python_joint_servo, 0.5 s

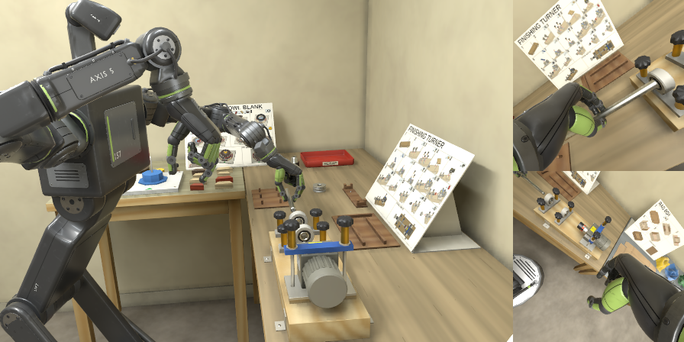R joints 127 68 -99 111 104 -94 27, 386 -300 1168, -33 -10 -94, 90 27 -34, 26, tips 15 18 124, 15 75 126, 7 44 74, -10 40 66, -22 39 60. L joints 62 56 -73 116 39 -73 78, 498 225 924, 2 -11 -99, -97 -23 0, 9, tips 15 -34 124, 24 -58 125, 6 -58 124, -10 -43 56, -22 -42 51. Torso joints 450. Base. Camera 677 -1043 1407, -21 93 -29, 98 20 -5
right.servo_j([2.212, 1.188, -1.723, 1.936, 1.817, -1.633, 0.472])
right.gripper.move(0.026)
right.move_thumb(0.015, 0.018, 0.124)
right.move_index(0.015, 0.075, 0.126)
right.move_middle(0.007, 0.044, 0.074)
right.move_ring(-0.010, 0.040, 0.066)
right.move_little(-0.022, 0.039, 0.060)
left.servo_j([1.080, 0.986, -1.282, 2.023, 0.683, -1.279, 1.354])
left.gripper.move(0.009)
left.move_thumb(0.015, -0.034, 0.124)
left.move_index(0.024, -0.058, 0.125)
left.move_middle(0.006, -0.058, 0.124)
left.move_ring(-0.010, -0.043, 0.056)
left.move_little(-0.022, -0.042, 0.051)
torso.move(0.450)
base.move(0.000, 0.000, 0.000)

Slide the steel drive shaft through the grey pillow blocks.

right.move_thumb(0.015, 0.019, 0.124)
right.move_middle(0.007, 0.044, 0.073)
right.move_ring(-0.010, 0.040, 0.065)
right.move_little(-0.021, 0.039, 0.060)
left.servo_j([1.084, 0.959, -1.282, 2.015, 0.677, -1.298, 1.361])
left.gripper.move(0.000)
left.move_thumb(0.019, -0.060, 0.113)
left.move_index(0.022, -0.043, 0.120)
left.move_middle(0.005, -0.047, 0.118)
left.move_ring(-0.011, -0.042, 0.056)
left.move_little(-0.021, -0.041, 0.051)
